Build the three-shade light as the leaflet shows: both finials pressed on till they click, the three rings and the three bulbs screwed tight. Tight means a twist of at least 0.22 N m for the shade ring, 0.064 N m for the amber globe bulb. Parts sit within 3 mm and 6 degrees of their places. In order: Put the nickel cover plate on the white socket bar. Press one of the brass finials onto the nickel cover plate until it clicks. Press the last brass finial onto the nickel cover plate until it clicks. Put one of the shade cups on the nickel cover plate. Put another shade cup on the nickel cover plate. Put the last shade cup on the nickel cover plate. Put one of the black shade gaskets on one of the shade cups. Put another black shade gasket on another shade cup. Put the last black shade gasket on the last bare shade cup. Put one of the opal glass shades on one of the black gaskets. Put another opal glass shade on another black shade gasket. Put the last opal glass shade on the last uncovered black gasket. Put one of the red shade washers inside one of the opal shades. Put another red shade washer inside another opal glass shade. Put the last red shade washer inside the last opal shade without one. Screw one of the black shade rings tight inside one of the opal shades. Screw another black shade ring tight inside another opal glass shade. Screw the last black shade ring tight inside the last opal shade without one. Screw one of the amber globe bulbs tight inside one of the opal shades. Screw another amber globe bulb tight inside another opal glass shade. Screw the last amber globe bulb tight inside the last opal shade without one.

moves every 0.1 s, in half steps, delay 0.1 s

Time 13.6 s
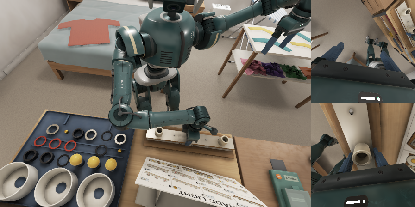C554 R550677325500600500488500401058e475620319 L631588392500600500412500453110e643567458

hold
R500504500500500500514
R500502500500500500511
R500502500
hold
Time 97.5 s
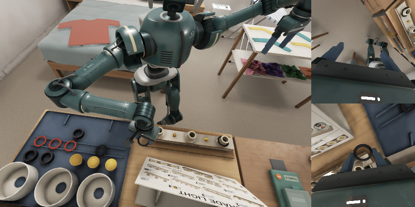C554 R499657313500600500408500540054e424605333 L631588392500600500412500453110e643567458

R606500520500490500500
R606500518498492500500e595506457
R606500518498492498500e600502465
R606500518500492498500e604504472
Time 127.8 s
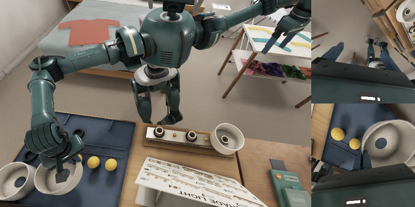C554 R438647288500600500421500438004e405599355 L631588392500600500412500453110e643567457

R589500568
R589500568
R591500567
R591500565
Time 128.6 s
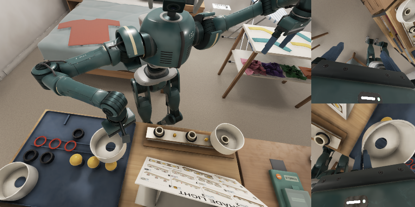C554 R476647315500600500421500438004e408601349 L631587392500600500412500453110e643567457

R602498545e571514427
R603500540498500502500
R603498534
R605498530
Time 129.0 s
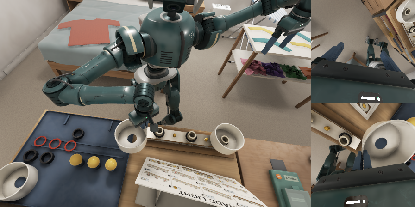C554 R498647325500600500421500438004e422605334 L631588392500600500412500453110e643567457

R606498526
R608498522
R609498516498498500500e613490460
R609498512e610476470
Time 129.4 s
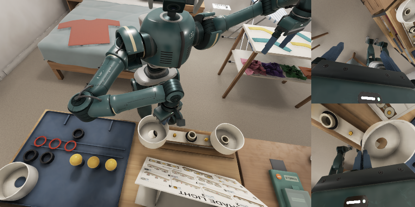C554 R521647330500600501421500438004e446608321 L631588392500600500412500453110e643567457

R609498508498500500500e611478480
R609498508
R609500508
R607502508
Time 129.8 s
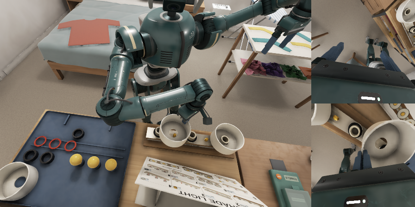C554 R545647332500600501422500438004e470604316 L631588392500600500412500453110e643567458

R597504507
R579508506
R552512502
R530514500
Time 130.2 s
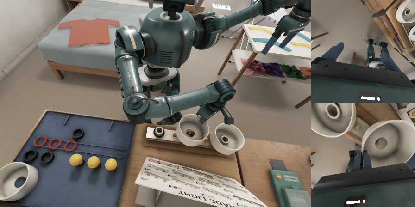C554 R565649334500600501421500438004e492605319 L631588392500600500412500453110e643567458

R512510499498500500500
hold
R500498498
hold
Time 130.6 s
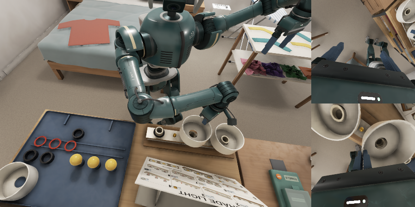C554 R567651334500600500421500438004e494605320 L631588392500600500412500453110e643567458

hold
R500498500498500502500
hold
hold
R498508500
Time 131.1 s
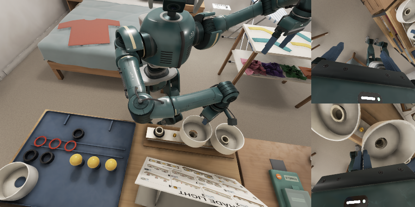C554 R567651334500600500421500438004e494605320 L631588392500600500412500453110e643567458

R496520502
R496528502
R498528500
R500524500
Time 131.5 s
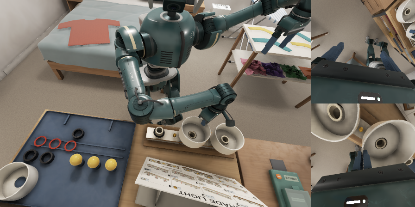C554 R566655334500600500421500438004e493607320 L631588392500600500412500453110e643567458

R500520500
R500512500
hold
hold
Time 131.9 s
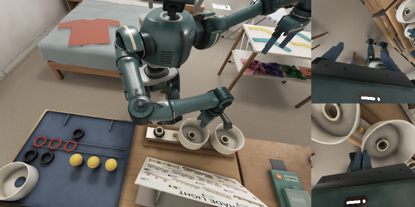C554 R567659334500600500421499438004e493609320 L631587392500600500412500453110e643567458

hold
R500504500500500500526
hold
hold
hold
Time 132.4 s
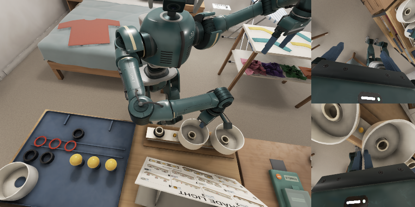C554 R567659334500600500421499438013e493609320 L631588392500600500412500453110e643567458

hold
hold
hold
hold
R500482500
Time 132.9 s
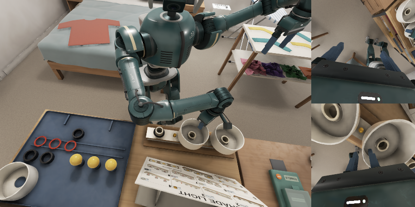C554 R567659334500600500421499438030e493609320 L631588392500600500412500453110e643567458

R496462498
R473448494
R447446486
R420458478
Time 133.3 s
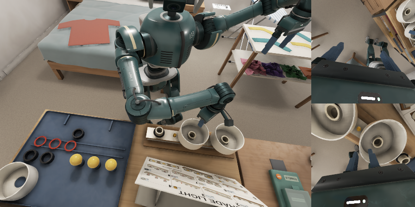C554 R563651333500600499421499438030e492606319 L631588392500600500412500453110e643567458

R400476473502500500500
R391490470
R389498470
R391500470
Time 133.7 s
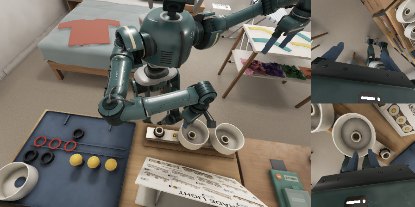C554 R542646327501600500421500438030e472604316 L631588392500600500412500453110e643567458

R391502470
R389502470
R389500470
R391500470
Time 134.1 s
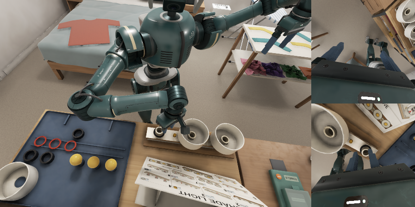C554 R518646321500600499421500438030e447604320 L631588392500600500412500453110e643567458

R391500470502500500500
R391500470
R391500470
R393500470
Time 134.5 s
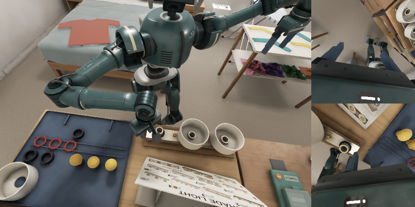C554 R495646314501600500422500438030e425603332 L631588392500600500412500453110e643567458

R391500470
R391500470
R391500470
R391502470500500500500
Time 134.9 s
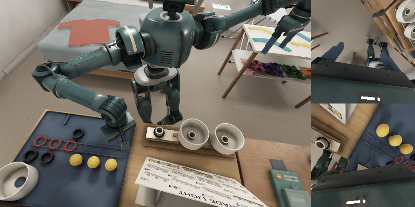C554 R471646308500600500422500438030e410601347 L631588392500600500412500453110e643567458

R391502470
R391500470
R391500470e477496538
R391500470
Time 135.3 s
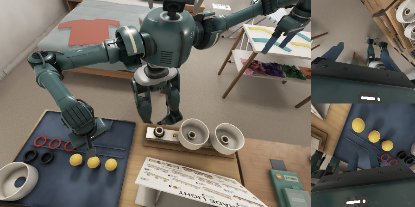C554 R448646301500600500422500438030e402598359 L631588392500600500412500453110e643567458

R391500468500500500500
R391500468
R391500470
R393500470
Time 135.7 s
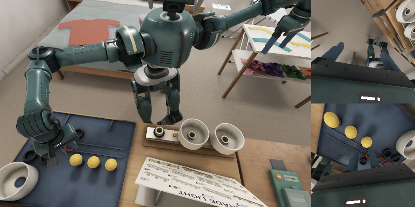C554 R424646295501600500422500438030e400597365 L631588392500600500412500453110e643567458

R391500470
R391502468
R393504468
R395512468
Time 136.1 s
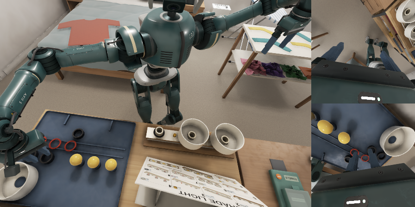C554 R398646287501600500422500438030e401597362 L631588392500600500412500453110e643567458

R401524469
R426544477
R457560485
R481554491
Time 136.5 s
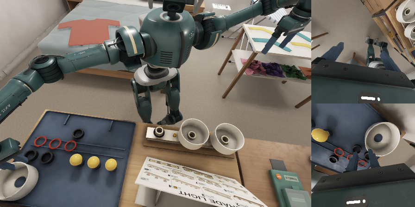C554 R382653283501600500422501438030e404599355 L631588392500600500412500453110e643567458

R496538496
R502520498
hold
hold
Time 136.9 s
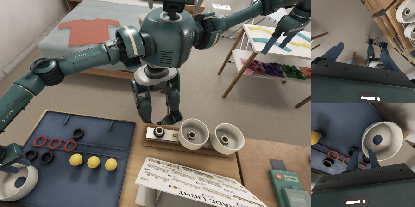C554 R381660282500600500422500438030e405601353 L631588392500600500412500453110e643567458

hold
hold
R500516502
R500534502
R500548500
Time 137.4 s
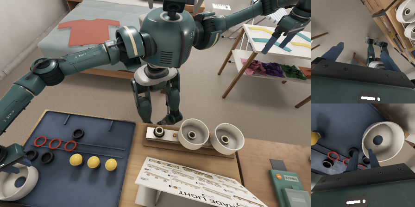C554 R381663283500600500422500438030e405601353 L631588392500600500412500453110e643567457

R500552500
R500542500
R500528500
hold
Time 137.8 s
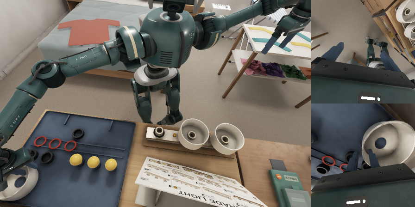C554 R381672283500600500422500438030e406602352 L631588392500600500412500453110e643567457

R500504500
hold
hold
R500500500500500500470
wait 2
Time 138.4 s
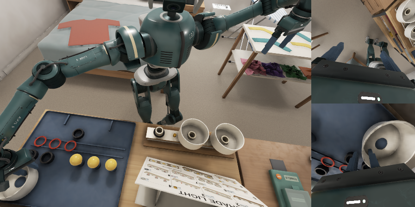C554 R381673283500600500422500438026e407603352 L631588392500600500412500453110e643567458

hold
hold
hold
hold
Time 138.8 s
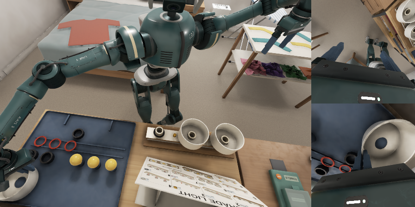C554 R381673283500600500422500438004e407603352 L631588392500600500412500453110e643567458

hold
R502482500
R502462500
R500436500
R502414502
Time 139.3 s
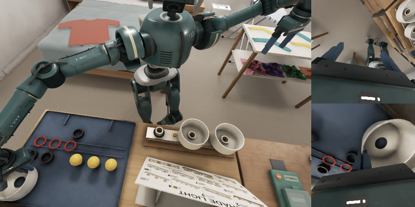C554 R381668283500600500422500438004e406601353 L631588392500600500412500453110e643567457

R515406507
R533410512
R562436523e477488542
R587464534e474490550
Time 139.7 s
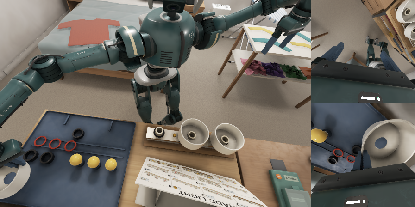C554 R385651284500600500421500438004e403599357 L631587392500600500412500453110e643567457

R601484541e477494548
R605494540
R605500538
R603500538
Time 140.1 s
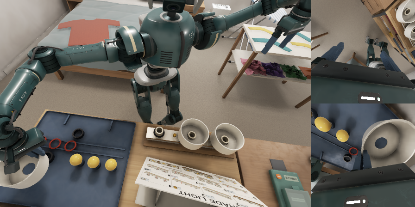C554 R405646292500600499422499438004e399597367 L631587392500600500412500453110e643567457

R605498538
R605498540
R605500538
R605500538
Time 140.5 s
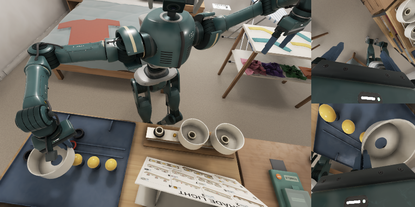C554 R427646300500600499422499438004e398596369 L631588392500600500412500453110e643567457

R605500538
R605500540
R603500538
R603498538
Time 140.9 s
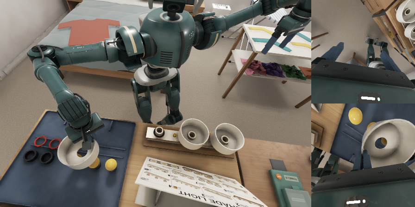C554 R449647308500600500421500438004e400597365 L631588392500600500412500453110e643567457

R603498538
R603498538
R603498538500500502500
R603498538e556512422 Le500500502
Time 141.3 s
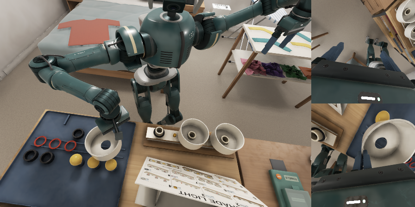C554 R471647317500600500421500438004e406600353 L631588392500600500412500453110e643567457

R601498539
R601498537498500500500
R603500538
R603498536
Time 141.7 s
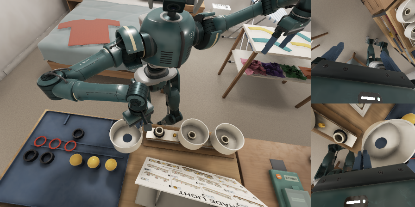C554 R493647325500600500421500438004e420603336 L631588392500600500412500453110e643567458

R601498539498498500500e606504436
R599502537e606502446
R589506534498500500500e599504459
R574510527
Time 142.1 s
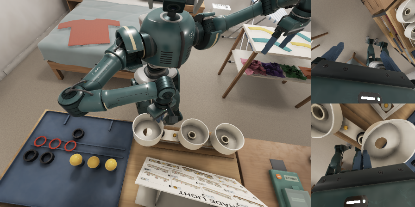C554 R515647333500600500422500438004e442604322 L631588392500600500412500453110e643567457

R549512518
R527514512
R510510505
hold
